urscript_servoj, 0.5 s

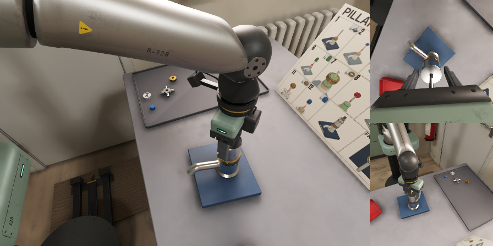R joints 9 46 8 71 -6 63 49, 674 -57 135, 0 0 -100, 77 64 0, 64. Torso joints 482. Base. Camera 527 -292 530, 13 63 -76, 95 -31 -9
servoj([0.1656, 0.8060, 0.1311, 1.2444, -0.1059, 1.0986, 0.8498])
rq_move(107)
set_torso([0.482])
set_base([0.000, 0.000, 0.0000])

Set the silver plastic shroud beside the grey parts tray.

servoj([0.1657, 0.8051, 0.1312, 1.2446, -0.1058, 1.0988, 0.8497])
rq_move(168)
